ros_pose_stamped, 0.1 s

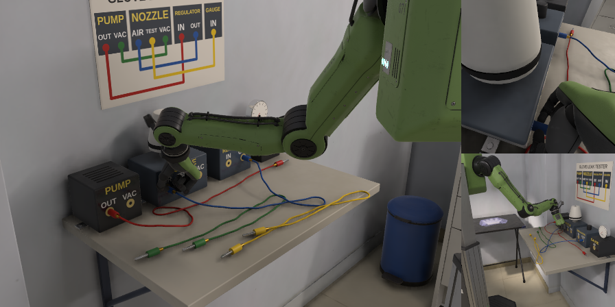R 505 -453 37, 48 -3 -88, -68 -65 -34, 4, tips 16 34 106, 18 60 109, 7 45 63, -10 43 56. Base. Camera 313 613 570, 3 -93 -37, -100 -3 -1
pose: {position: {x: 0.5049, y: -0.4533, z: 0.0366}, orientation: {x: -0.880, y: 0.406, z: -0.231, w: 0.087}}
gripper: {position: 0.0038}
thumb: {thumb_x: 0.0158, thumb_y: 0.0337, thumb_z: 0.1063}
index: {index_x: 0.0180, index_y: 0.0597, index_z: 0.1087}
middle: {middle_x: 0.0066, middle_y: 0.0453, middle_z: 0.0627}
ring: {ring_x: -0.0102, ring_y: 0.0428, ring_z: 0.0560}
base: {forward: 0.0000, left: 0.0000, turn_left: 0.000}

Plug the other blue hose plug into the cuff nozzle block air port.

pose: {position: {x: 0.4971, y: -0.4485, z: 0.0511}, orientation: {x: -0.886, y: 0.392, z: -0.233, w: 0.080}}
gripper: {position: 0.0084}
thumb: {thumb_x: 0.0158, thumb_y: 0.0297, thumb_z: 0.1063}
index: {index_x: 0.0181, index_y: 0.0621, index_z: 0.1076}
middle: {middle_x: 0.0066, middle_y: 0.0454, middle_z: 0.0628}
ring: {ring_x: -0.0102, ring_y: 0.0428, ring_z: 0.0559}
base: {forward: -0.0001, left: 0.0000, turn_left: 0.000}
